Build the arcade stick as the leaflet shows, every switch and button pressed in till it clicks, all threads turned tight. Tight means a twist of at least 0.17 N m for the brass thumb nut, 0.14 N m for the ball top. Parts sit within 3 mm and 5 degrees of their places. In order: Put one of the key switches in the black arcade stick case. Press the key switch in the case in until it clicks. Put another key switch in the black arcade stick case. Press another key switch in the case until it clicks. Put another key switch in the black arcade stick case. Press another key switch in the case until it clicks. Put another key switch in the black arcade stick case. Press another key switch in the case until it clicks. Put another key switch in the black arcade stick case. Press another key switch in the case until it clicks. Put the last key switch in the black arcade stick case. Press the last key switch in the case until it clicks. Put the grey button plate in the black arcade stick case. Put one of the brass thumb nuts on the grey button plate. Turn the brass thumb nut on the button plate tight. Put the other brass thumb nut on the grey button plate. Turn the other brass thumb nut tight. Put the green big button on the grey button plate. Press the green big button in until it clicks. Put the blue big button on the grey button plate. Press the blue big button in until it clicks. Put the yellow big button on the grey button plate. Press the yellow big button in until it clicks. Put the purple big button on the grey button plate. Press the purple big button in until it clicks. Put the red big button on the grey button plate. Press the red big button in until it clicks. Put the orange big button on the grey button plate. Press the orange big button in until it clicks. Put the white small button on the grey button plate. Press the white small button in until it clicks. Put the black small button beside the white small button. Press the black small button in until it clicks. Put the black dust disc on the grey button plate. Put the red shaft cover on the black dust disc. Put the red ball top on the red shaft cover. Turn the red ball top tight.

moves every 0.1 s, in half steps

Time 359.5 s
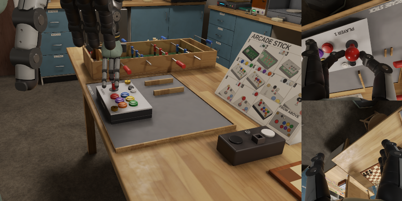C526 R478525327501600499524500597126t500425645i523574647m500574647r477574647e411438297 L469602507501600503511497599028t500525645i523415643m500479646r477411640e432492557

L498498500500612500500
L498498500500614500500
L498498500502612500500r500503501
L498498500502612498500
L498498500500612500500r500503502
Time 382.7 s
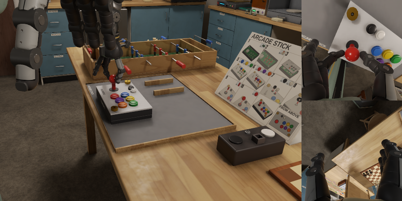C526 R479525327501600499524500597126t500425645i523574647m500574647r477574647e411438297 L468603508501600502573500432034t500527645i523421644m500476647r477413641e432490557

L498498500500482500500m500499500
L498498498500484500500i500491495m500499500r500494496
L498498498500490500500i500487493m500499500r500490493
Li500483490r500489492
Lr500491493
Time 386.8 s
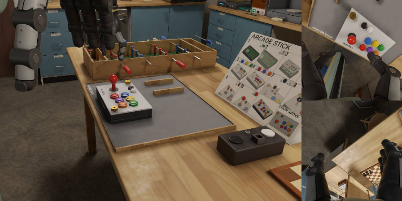C526 R478525327501600499524500597126t500425645i523574647m500574647r477574647e411438297 L469578507502600502575500434074t500546645i523400632m500455646r477397629e428469556

hold
hold
hold
hold
hold
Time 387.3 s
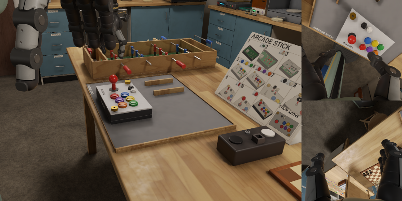C526 R479525327501600499524500597126t500425645i523574647m500574647r477574647e411438297 L469577508502600502575500434074t500547645i523398629m500455646r477398629e427469556

hold
hold
hold
hold
hold
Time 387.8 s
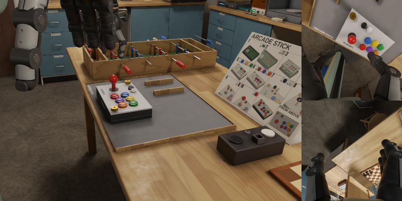C526 R479525327501600499524500597126t500425645i523574647m500574647r477574647e411438297 L469577508502600502575500434074t500547645i523398629m500455646r477398630e427469556

done
